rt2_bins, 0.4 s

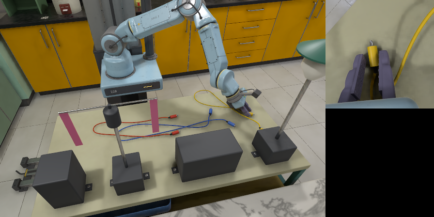R 509 521 16, 41 55 -72, 81 -59 1, 21. Base. Camera 1054 58 631, -72 12 -68, 20 98 -3

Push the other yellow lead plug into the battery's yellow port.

0 128 128 128 128 128 128 254 128 128 128
